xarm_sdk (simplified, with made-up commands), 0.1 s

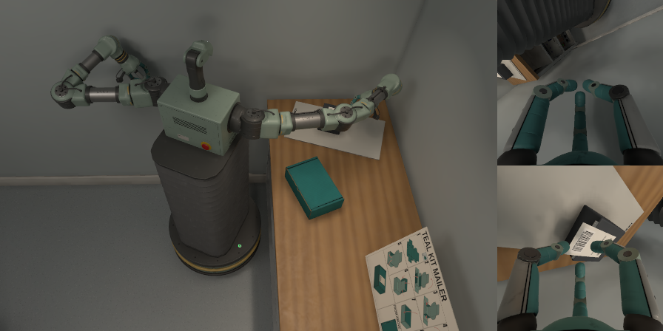R 469 -550 975, -5 48 -88, -9 87 48, 38, tips 0 -27 147, 24 13 147, -23 13 147. L 182 388 1063, 22 -42 -88, -42 78 -47, 11, tips 0 13 147, 12 -7 146, -12 -7 146. Base. Camera -886 -610 2356, 52 23 -82, 41 -91 0
right.set_servo_cartesian([468.9, -549.9, 974.9, 151.1, 0.3, -174.0])
right.set_gripper_position(229)
right.move_thumb(0.0, -27.4, 146.8)
right.move_index(23.7, 13.5, 146.7)
right.move_middle(-23.1, 13.3, 146.5)
left.set_servo_cartesian([182.2, 388.5, 1063.0, -151.8, 0.0, -151.9])
left.set_gripper_position(67)
left.move_thumb(0.0, 13.4, 146.6)
left.move_index(11.6, -7.2, 146.2)
left.move_middle(-11.9, -6.8, 146.2)
base.move(0.0, 0.0, 0.0)

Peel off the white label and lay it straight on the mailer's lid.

right.set_servo_cartesian([467.7, -545.6, 955.0, 149.4, 0.0, -174.5])
right.move_thumb(0.0, -28.0, 146.9)
right.move_index(23.3, 13.8, 146.7)
right.move_middle(-23.2, 13.3, 146.5)
left.set_servo_cartesian([182.4, 388.4, 1063.0, -151.8, 0.0, -151.9])
left.set_gripper_position(69)
left.move_thumb(0.0, 13.6, 146.7)
left.move_index(11.8, -7.4, 146.3)
left.move_middle(-12.2, -7.0, 146.4)
base.move(0.0, -0.1, 0.0)
